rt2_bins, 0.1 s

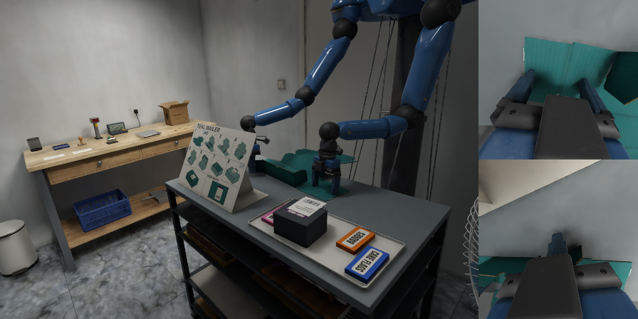R 630 -207 28, 10 22 -97, 12 -97 -21, 0. L 467 103 16, 9 1 -100, 10 -99 0, 90. Base. Camera 1144 865 500, -37 -87 -33, -90 42 -9

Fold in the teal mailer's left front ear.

0 119 120 126 131 137 128 255 128 128 128 128 128 128 12 128 128 128
